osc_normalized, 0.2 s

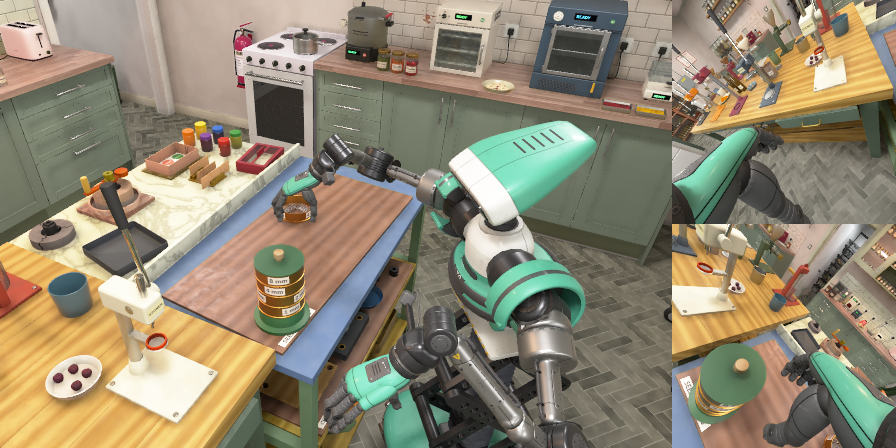R 516 -210 305, 2 1 -100, 98 -21 2, 71, tips 15 4 124, 21 89 126, 4 90 126, -13 89 122, -27 91 108. L 459 380 295, 0 0 -100, -100 0 0, 96, tips 15 12 123, 21 -106 124, 4 -106 125, -13 -107 122, -28 -104 102. Base. Camera 607 881 1051, -15 -80 -57, -99 17 2

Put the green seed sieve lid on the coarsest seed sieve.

[-0.057, -0.078, 0.002, 0.000, 0.000, 0.000, -0.47, 0.000, 0.000, 0.000, 0.000, 0.000, 0.000, 0.000, 0.000, 0.000, 0.000, 0.000, 0.000, 0.000, 0.000, 0.000, 0.000, 0.000, 0.000, 0.000, 0.000, 0.000, -1.00, 0.000, 0.000, 0.000, 0.000, 0.000, 0.000, 0.000, 0.000, 0.000, 0.000, 0.000, 0.000, 0.000, 0.000, 0.000, 0.000, 0.000, 0.000]
